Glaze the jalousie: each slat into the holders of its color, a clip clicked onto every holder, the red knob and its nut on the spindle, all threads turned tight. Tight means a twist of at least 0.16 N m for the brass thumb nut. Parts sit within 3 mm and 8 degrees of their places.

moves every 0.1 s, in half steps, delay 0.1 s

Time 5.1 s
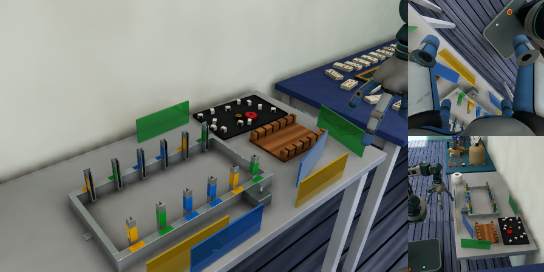C532 R605604435500600500428500431160t500407658i593500658m500593658r407500658e636552371

hold
R500494500
R500482500e500482500
R500466500e500464500
R500452500e500454500
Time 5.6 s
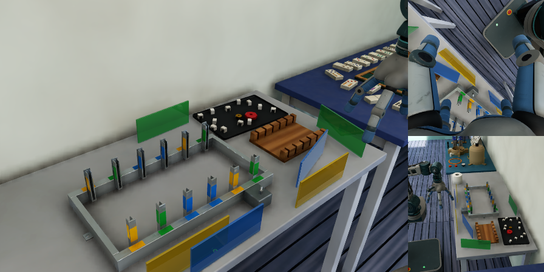C532 R605602435500600500428500431160t500407658i593500658m500593658r407500658e636551371

R500446500e499456502
R500452500e499458502
R500458500e500458500
R500462500e500458500
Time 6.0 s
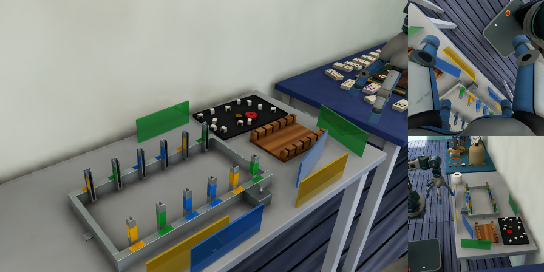C532 R605591435500600500428500431160t500407658i593500658m500593658r407500658e636542371

R500470500e501458498
R500484500e501472498
hold
hold
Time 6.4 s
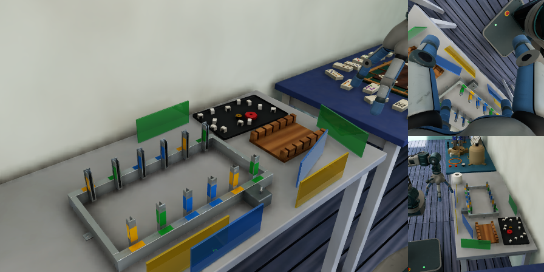C532 R606586435500600500428500431160t500407658i593500658m500593658r407500658e636534371

hold
hold
R494502510500504500500t500504500i496500500m500496500r504500500
R487510525500508500500t500512500i488500500m500488500r512500500
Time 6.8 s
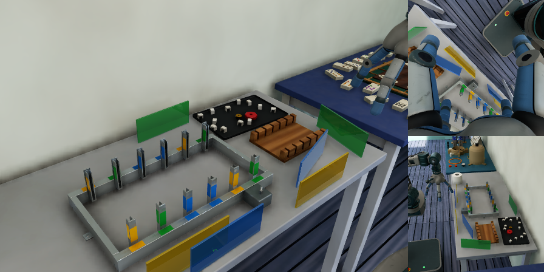C532 R605586435500600500427500431160t500407658i593500658m500593658r407500658e636534371

R479532544500512500500t500512500
R474556559500518500500t500511499i489500499m500489499r511500499
R469570568500522500500t500511499i490500499m500490499r510500499
R468576570500524500500t500512500i489500500m500489500r511500500
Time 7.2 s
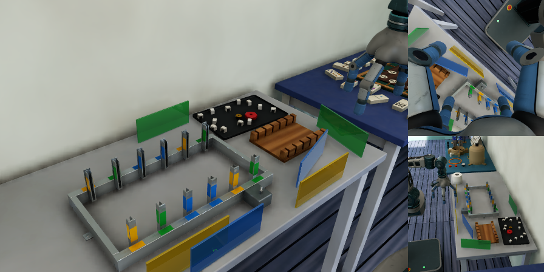C532 R601594445500600499420500440139t500422657i580500658m500580658r420500658e632533378

R466580568502524501500t500513500i488500500m500488500r512500500
R468580570502524501500t500513500i488500500m500488500r512500500
R468580570502524501500t500512500i488500500m500488500r512500500
R468580570503524499500t500512500i488500500m500488500r512500500
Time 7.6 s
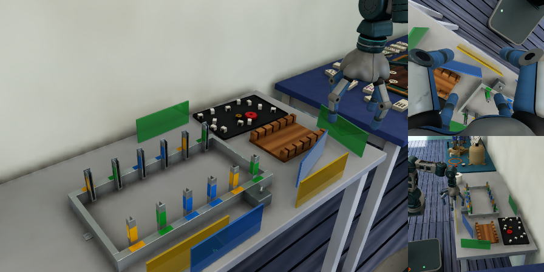C532 R594611460500600499411499454109t500438657i566500657m500566657r434500657e623533393

R467582567503524499500t500512500i488500500m500488500r512500500
R469584563503524499500t500512500i488500500m500488500r512500500
R473584561502522501500t500512500i488500500m500488500r512500500
R475578555502520501500t500512500i488500500m500488500r512500500
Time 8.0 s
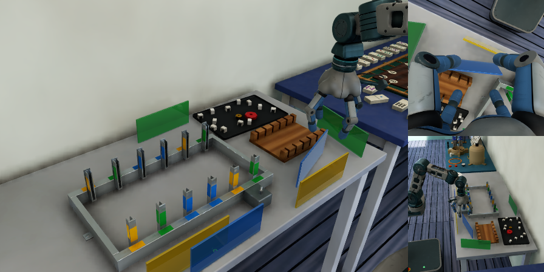C532 R588629474501600499405500470080t500453657i552500658m500552658r448500658e614538410

R481562538503516502500t500512500i488500500m500488500r512500500
R490542520504512500500t500512500i488500500m500488500r512500500
R497520505t500512500i488500500m500488500r512500500
Rt500505500i488500500m500488500r512500500
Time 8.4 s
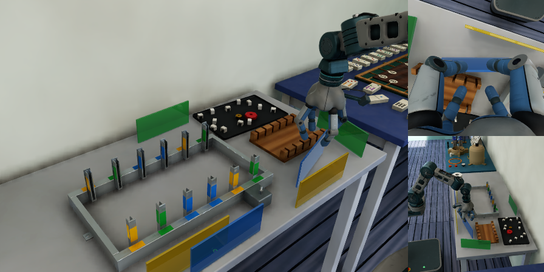C532 R585640481500600500402500481051t500468657i538500658m500538658r462500658e609543420

R500500500500500500500t500505500i489500500m500489500r511500500
Rt500508497i488500496m500488496r512500496
Rt500502500i496500500m500496500r504500500
R500502500t500507498i489500496m500489496r511500496
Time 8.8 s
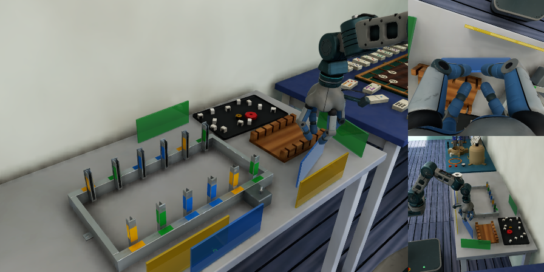C532 R585641481500600500402500481029t500477656i524500656m500524656r476500656e609543421

R500514500t500501500i497500499m500497499r503500499
R500530500t500498501i503500501m500503501r497500501
R500542500t500495502
R500544500t500502501i500500502m500500502r500500502
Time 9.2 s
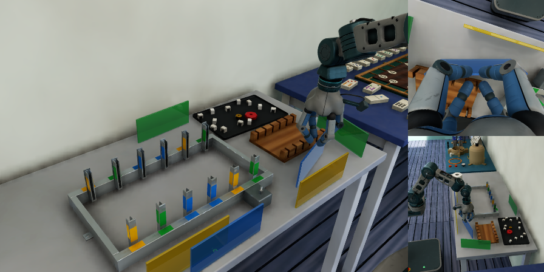C532 R585645481500600500402500481026t500477657i522500656m500522656r478500656e608544422

R501542498i498500501m500498501r502500501
R500534500t500505500i496500501m500496501r504500501
R500520500t500505500i496500500m500496500r504500500
Rt500505500i495500500m500495500r505500500
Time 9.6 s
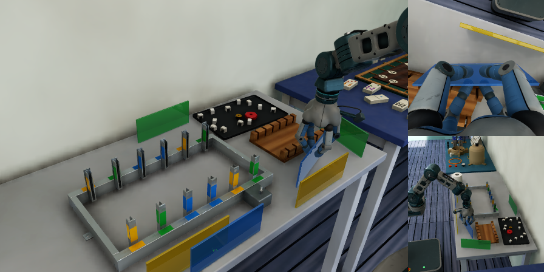C532 R585653481500600500402500481022t500480657i521500658m500521658r479500658e607547425

Rt500505500i495500500m500495500r505500500
Rt500505500i495500500m500495500r505500500
Rt500505500i495500500m500495500r505500500
R500496500t500499500i495500500m500499500r501500500
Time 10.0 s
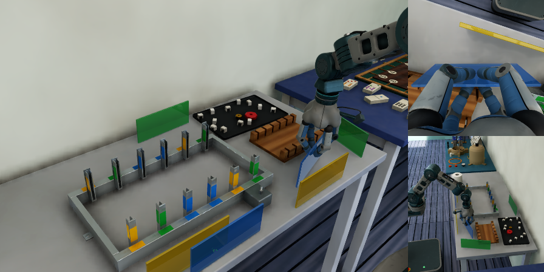C532 R585653481500600500402500481012t500486658i516500658m500516658r484500658e607547425

R500484500t500502499i498500499m500497499r503500499
R500464500t500514492i482500489m500480488r520500488e511492486
R500436500t500525484i467500475m500465475r535500475
R497418498500496500500t500530478i459500464m500457463r543500463
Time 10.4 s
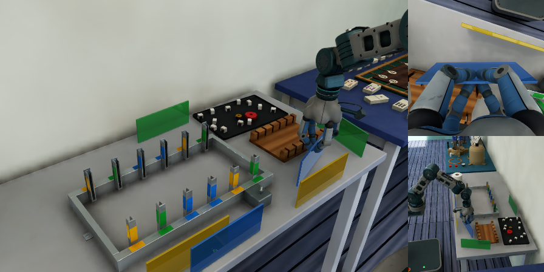C532 R585648481500600500402500481007t500488657i513500657m500514657r486500657e608546424

R474422493500486500500i460500466m500458465r542500465
R450438485500476500500t500528480
R427448480500468500500i461500467m500459466
R413452476500464500500
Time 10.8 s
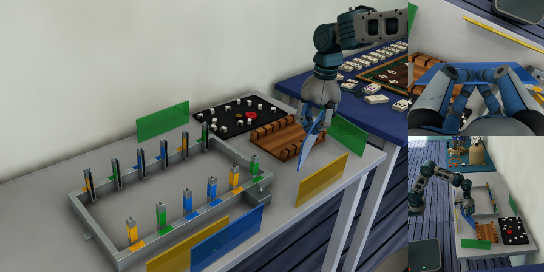C532 R578633479500600500405500469005t500489656i511500656m500513656r487500656e608542418

R404458472500462500500
R402462471498462499500
R399464472500462500500
R399468472500462500500
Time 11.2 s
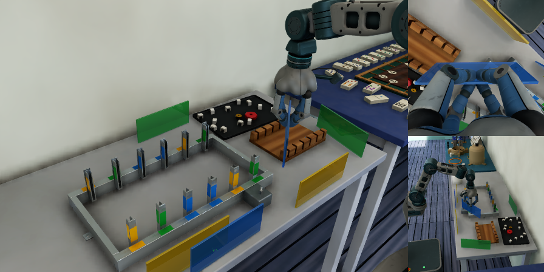C532 R558625473500600500417500444005t500489656i511500656m500513656r487500656e599541416

R401476470500462500500
R398482471500462500500
R396488470500462500500
R396494470499462502500
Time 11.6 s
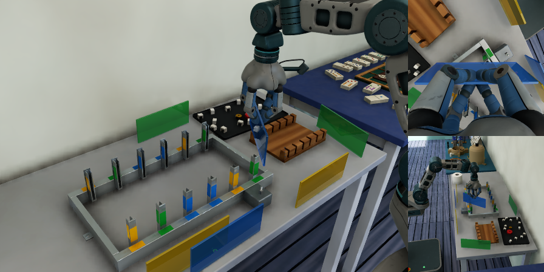C532 R536620467501600500436500423005t500489656i511500656m500513656r487500656e586543415

R396496470499462502500
R398496471500462500500e430530503
R396498470502462501500e428534502
R396502470502462501500
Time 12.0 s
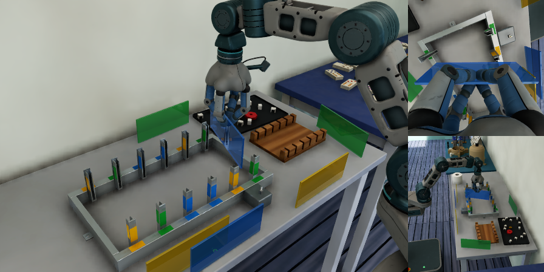C532 R513619461501600500461500408005t500489656i511500656m500513656r487500656e571548416

R399508472500464500500
R410518474500466500500
R440524483501474503500
R472524492501484503500
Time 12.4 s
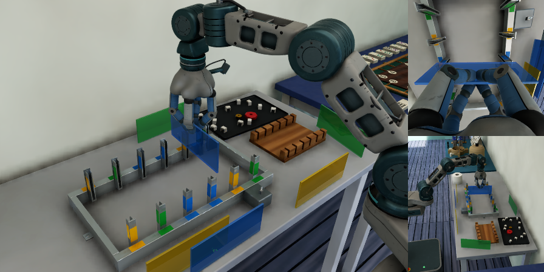C532 R493622456501600500486500401005t500489656i511500656m500513656r487500656e555556416

R492514497
R498506499500498500500
hold
hold
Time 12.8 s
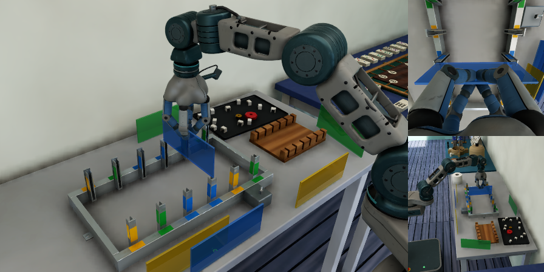C532 R491625455500600500491500400005t500489656i511500656m500513656r487500656e552558416

hold
R500498500
R500496500501500503500
R499492502500500504500
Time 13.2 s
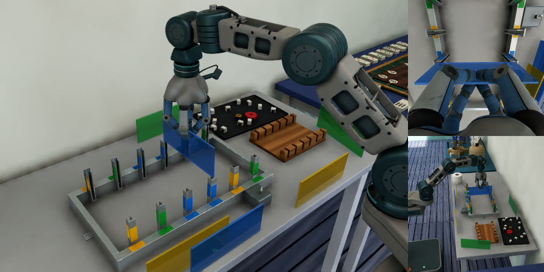C532 R491625455500600500491500400005t500489656i511500656m500513656r487500656e552558416

R501494503498502503500
R501502503
R500508500
R501510498
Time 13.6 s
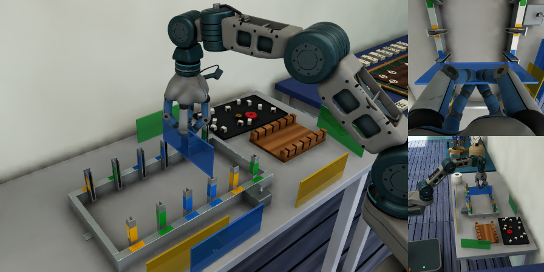C532 R491625456498600499490499401005t500489656i511500656m500513656r487500656e553557417

R501510498
R502508501
hold
hold
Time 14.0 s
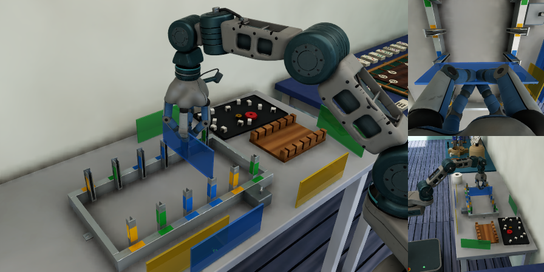C532 R491628455498600499490499401005t500489656i511500656m500513656r487500656e553558417

hold
R500510500t500527481i461499467m499459465r541499465
R500528500
R500552500
R500568500
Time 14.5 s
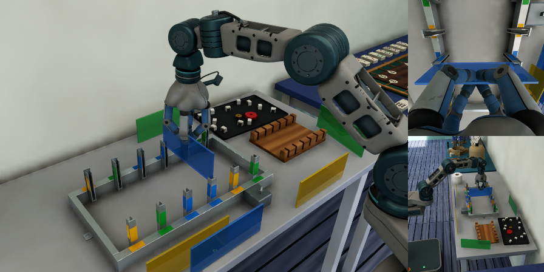C532 R491631456498600499490499401005t500489656i511500656m500513656r487500656e553559417

R501572498
R501562498
R500542500
R500524500
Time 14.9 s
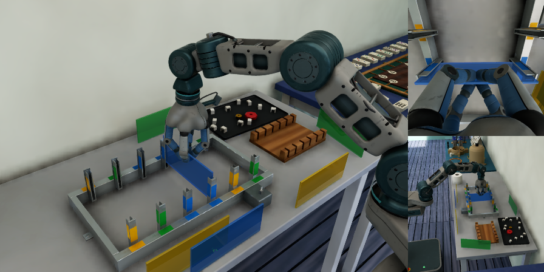C532 R491645455498600499490499401005t500489656i511500656m500513656r487500656e552562419

hold
R500500500
hold
hold
